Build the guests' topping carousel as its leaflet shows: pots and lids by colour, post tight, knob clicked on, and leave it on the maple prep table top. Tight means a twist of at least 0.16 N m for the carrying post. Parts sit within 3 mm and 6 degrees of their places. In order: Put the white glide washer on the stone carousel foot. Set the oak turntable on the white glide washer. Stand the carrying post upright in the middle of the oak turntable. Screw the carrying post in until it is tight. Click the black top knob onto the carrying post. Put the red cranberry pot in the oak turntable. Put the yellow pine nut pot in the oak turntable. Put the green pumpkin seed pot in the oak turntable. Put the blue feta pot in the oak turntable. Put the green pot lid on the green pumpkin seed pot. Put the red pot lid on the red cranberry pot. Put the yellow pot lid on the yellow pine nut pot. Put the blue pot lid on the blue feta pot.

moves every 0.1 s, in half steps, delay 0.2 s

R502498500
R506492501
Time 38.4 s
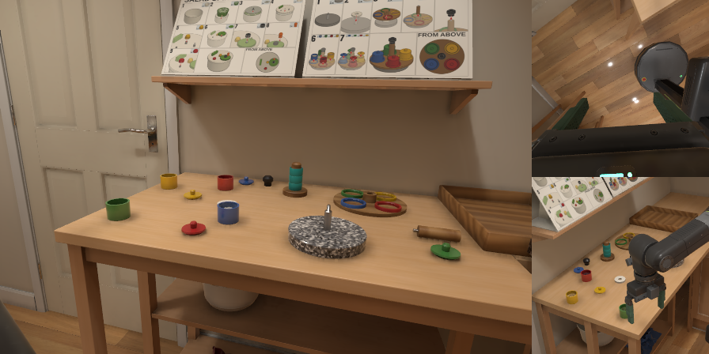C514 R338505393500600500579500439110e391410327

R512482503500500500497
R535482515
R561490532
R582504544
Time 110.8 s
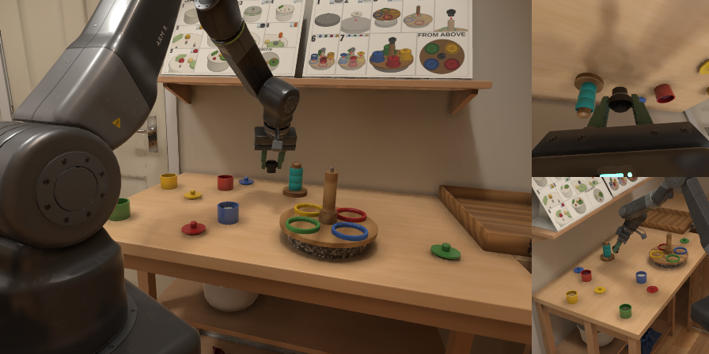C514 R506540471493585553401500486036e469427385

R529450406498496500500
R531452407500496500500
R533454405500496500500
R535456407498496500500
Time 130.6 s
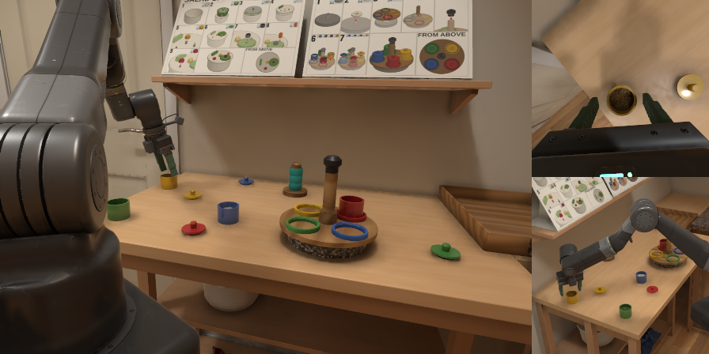C514 R420560503520596518567500426074e416456414

R500508496
hold
R500498498
R500498498500500500468
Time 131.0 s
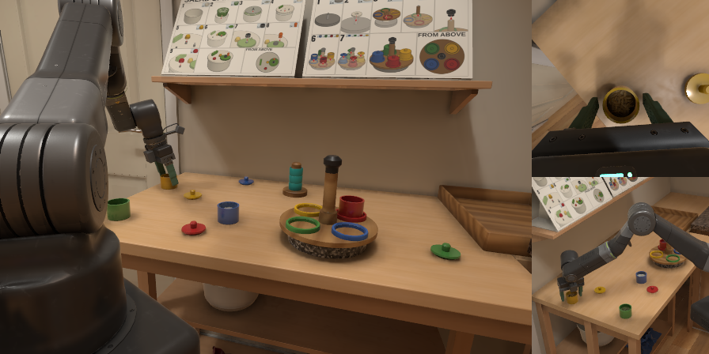C514 R420564503520596518567500426074e416457415

hold
hold
hold
hold
hold
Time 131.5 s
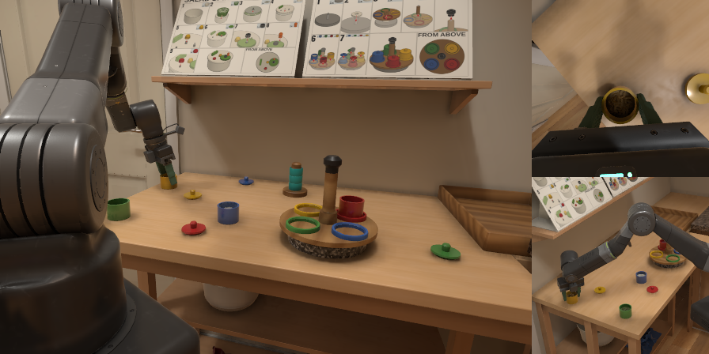C514 R420564503520596518567500426054e416457415

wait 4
R502496496
hold
hold
R500498496
hold
R500494498
R500482498502502500500
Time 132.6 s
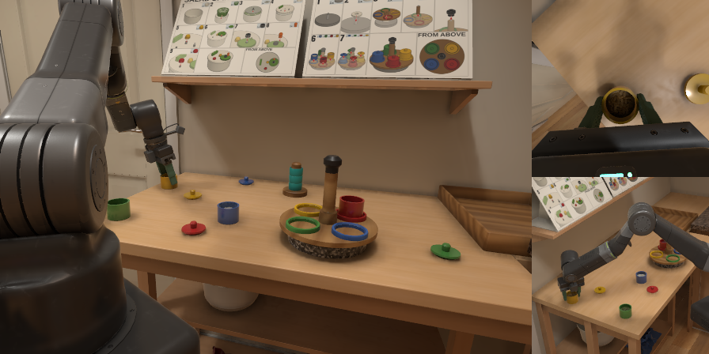C514 R421564503520596518567500426054e416457415

R504466496502504500500
R515448487500510500500
R530438477500516500500
R554446459500518500500
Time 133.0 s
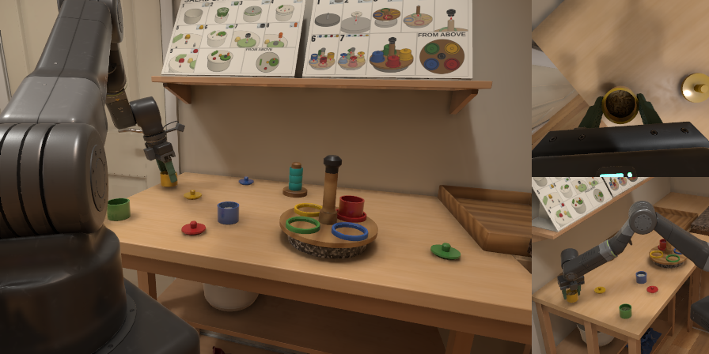C514 R421560502521596518565500424054e417453413

R574462445500520500500
R584476438500524500500
R589486436498524500500
R591490436498524500500
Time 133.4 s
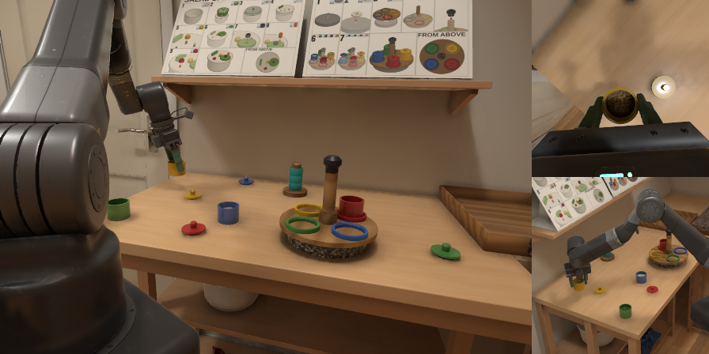C514 R434550493523596515553501415054e425442406

R591490434500524500500
R589490434500522498500
R589490434500522498500
R589492434500524500500
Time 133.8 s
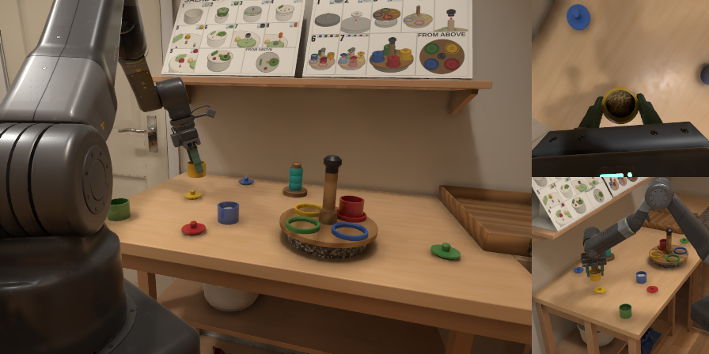C514 R456548477525596510535501406054e435434399

R589492434500524500500
R589490434500524500500
R589490434498524500500
R589490434498524498500
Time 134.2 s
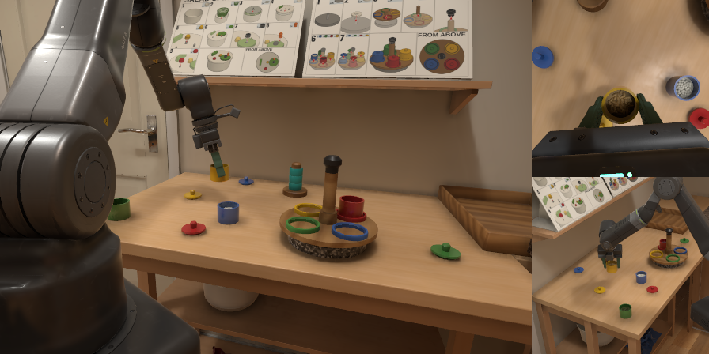C514 R473547465526596506520501402054e444429393

R589490436500522498500
R589492434500522500500
R591490434500524500500
R589490434500524498500
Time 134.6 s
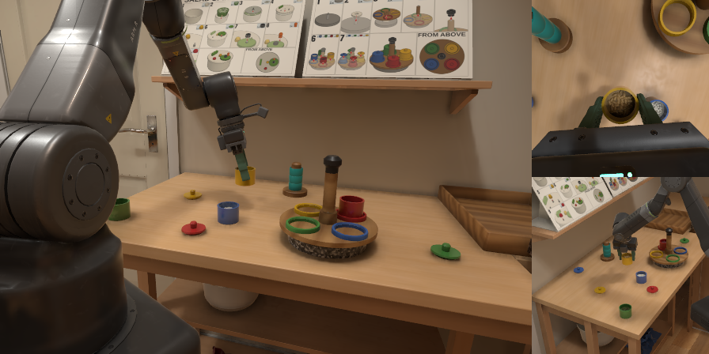C514 R493545451527596501502500400054e453425387

R589492434500522498500
R587492436500522500500
R584494438500522500500
R573502447498520498500
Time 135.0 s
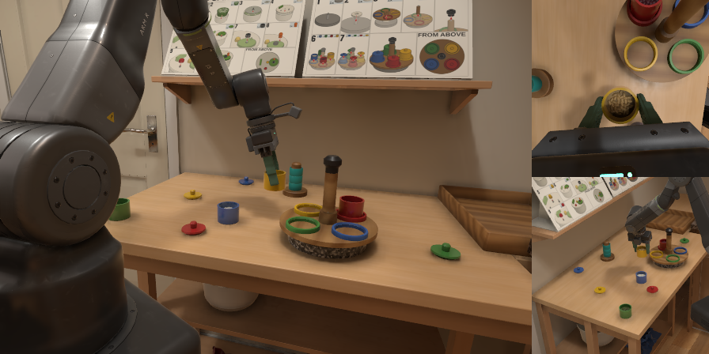C514 R513544437527596497485501401054e463423382

R556508457498516498500
R535512473500512500500
R515514485500506500500
R505508494
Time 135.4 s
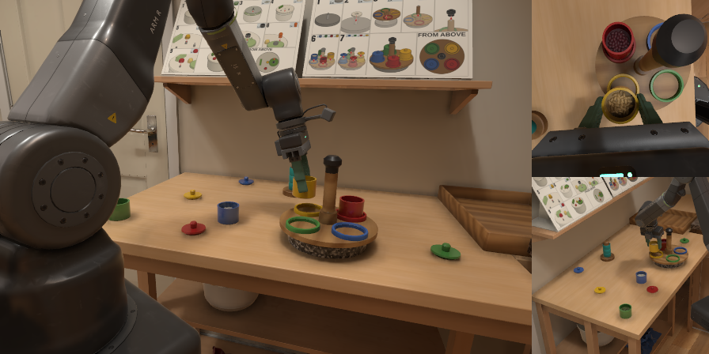C514 R527545426526596492471500404054e470424380

R500502498
hold
hold
R498498500500502500500
R498500500
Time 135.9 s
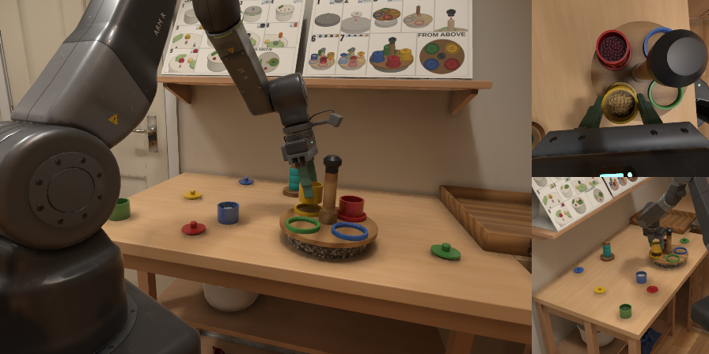C514 R529547425526596492470500405054e471425381

R498506498
R498514498
R500520498
R500524498
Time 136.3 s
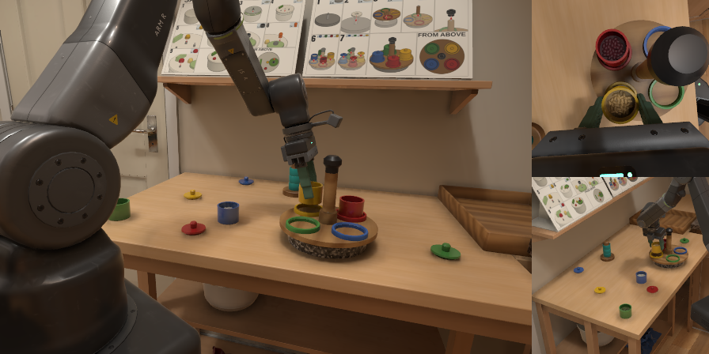C514 R528548425526596491469500405054e471426382

R498520498
R498512498
R498504498
hold
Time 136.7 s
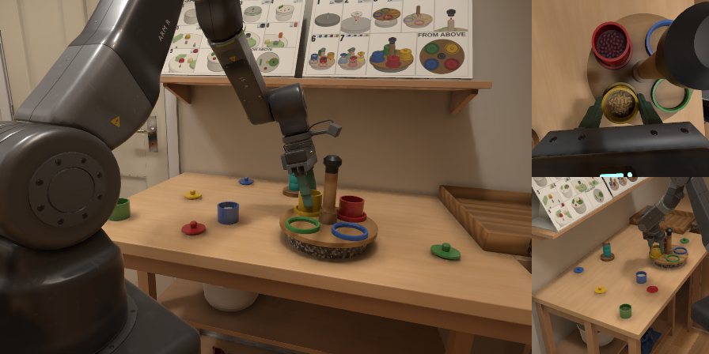C514 R528553425526596491469500405054e473428385

hold
R500498500
hold
R500500498500500500514
hold
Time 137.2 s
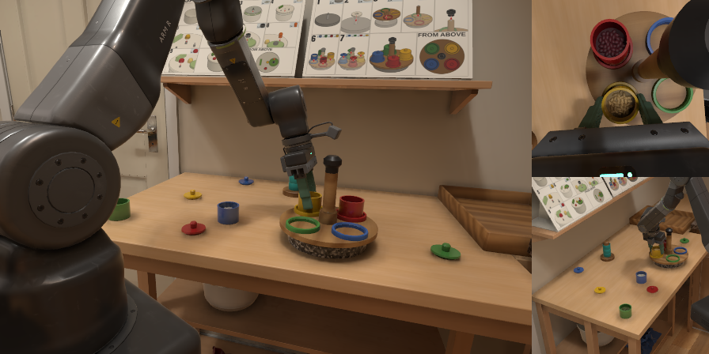C514 R529553425526596491469500405054e473428385

R498498498
hold
hold
hold
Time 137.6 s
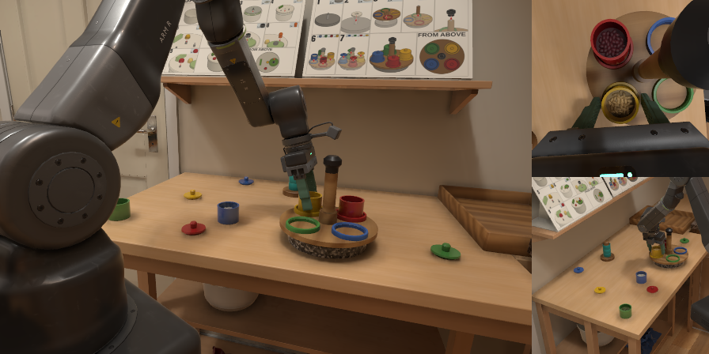C514 R528553425526596491469500405068e473428385

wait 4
R498500498
hold
hold
hold
R500484500
R498468500
R488454499
R474452499
